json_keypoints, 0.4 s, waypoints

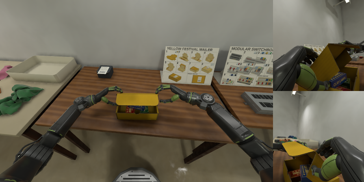R 475 -133 165, -1 85 -53, 62 42 66, 37, tips 16 26 123, 20 77 125, 4 79 125, -12 79 122, -27 81 109. L 511 112 116, -5 -91 -41, -56 37 -74, 67, tips 19 -8 125, 20 -90 125, 4 -89 125, -13 -90 122, -27 -89 109. Base. Head 0 45. Camera 103 -1 587, 71 0 -71, 0 -100 0
{"right": {"points": [476.5, -234.0, 229.2, 457.5, -144.7, 146.3, 492.9, -120.5, 183.9], "thumb": [15.6, 26.1, 123.1], "index": [20.5, 77.1, 125.1], "middle": [3.7, 79.2, 125.2], "ring": [-12.5, 78.8, 121.5], "little": [-27.4, 81.0, 109.0]}, "left": {"points": [517.4, 220.9, 165.5, 486.7, 127.8, 83.7, 535.6, 95.7, 148.1], "thumb": [19.3, -7.9, 124.8], "index": [20.4, -90.3, 125.5], "middle": [4.1, -89.4, 125.5], "ring": [-12.6, -90.0, 121.8], "little": [-27.2, -89.0, 109.2]}, "base": [0.0, 0.0, 0.000], "head": [-0.001, 0.785]}

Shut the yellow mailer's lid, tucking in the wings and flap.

{"right": {"points": [457.6, -216.8, 261.5, 442.7, -143.4, 160.1, 487.7, -105.8, 210.0], "thumb": [14.5, 11.1, 124.6], "index": [21.4, 82.9, 125.1], "middle": [3.6, 83.1, 125.1], "ring": [-12.5, 82.4, 121.5], "little": [-27.4, 84.3, 109.0]}, "left": {"points": [517.5, 222.8, 161.7, 483.6, 131.9, 75.8, 538.7, 95.7, 148.1], "thumb": [11.5, 3.6, 123.2], "index": [21.1, -88.7, 125.2], "middle": [4.1, -89.5, 125.5], "ring": [-12.6, -89.9, 121.7], "little": [-27.5, -90.3, 108.8]}, "base": [0.1, -0.8, -0.001]}
